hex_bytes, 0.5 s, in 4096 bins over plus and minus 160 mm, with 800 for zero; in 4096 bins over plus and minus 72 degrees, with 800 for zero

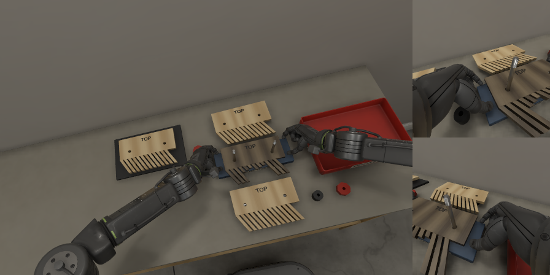R 165 779 336, -53 84 -12, -17 3 98, 27, tips 13 12 104, 12 67 105, 5 37 62, -9 34 55, -18 33 50. L -53 780 293, 54 84 9, 21 -3 -98, 27, tips 13 -12 104, 13 -67 105, 5 -37 62, -9 -34 55, -18 -33 50. Base. Camera 814, -10 90 43, 99 11 0

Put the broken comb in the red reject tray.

86D7F8850800800800A8480080080080080080080080080080080080080080080086F801850800800800A807F07FC80C800800800800800800800800800800800800800800800
